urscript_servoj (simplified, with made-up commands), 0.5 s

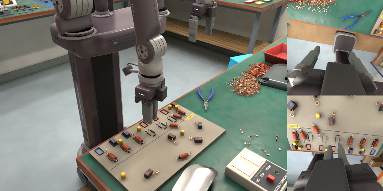R joints -3 32 29 106 -2 14 -11, 396 -170 64, 0 -1 -100, 28 -96 1, 19. L joints 7 1 18 137 0 25 -7, 289 215 202, -1 0 -100, 0 -100 0, 94. Torso joints 687. Base. Camera 819 -596 526, -61 58 -54, 69 72 -1
right: servoj([-0.0609, 0.5512, 0.5100, 1.8424, -0.0314, 0.2390, -0.1971])
right: rq_move(204)
left: servoj([0.1170, 0.0205, 0.3062, 2.3896, 0.0027, 0.4310, -0.1197])
left: rq_move(0)
set_torso([0.687])
set_base([0.000, 0.000, 0.0000])

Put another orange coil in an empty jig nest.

right: servoj([-0.2268, 0.6821, 0.4448, 1.6609, -0.0106, 0.3465, -0.3244])
left: servoj([0.1178, 0.0187, 0.3063, 2.3915, 0.0052, 0.4304, -0.1229])
set_base([0.000, 0.000, 0.0001])
